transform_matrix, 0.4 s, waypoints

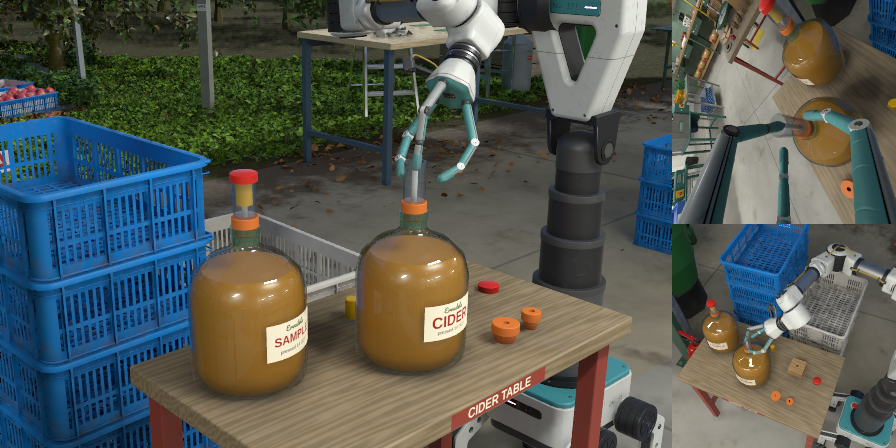R 641 113 327, 70 22 -68, -66 -20 -73, 45, tips 0 -6 200, 35 20 200, -35 20 199. Camera 1658 1058 691, -63 -71 -32, -75 66 0
matrix: 0.291 -0.656 0.696 0.641 -0.957 -0.196 0.216 0.113 -0.005 -0.729 -0.685 0.327; gripper: 0.045; thumb: 0.000 -0.006 0.200; index: 0.035 0.020 0.200; middle: -0.035 0.020 0.199

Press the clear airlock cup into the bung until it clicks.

matrix: 0.291 -0.673 0.680 0.642 -0.957 -0.203 0.208 0.113 -0.002 -0.711 -0.703 0.348; gripper: 0.050; thumb: 0.000 0.012 0.191
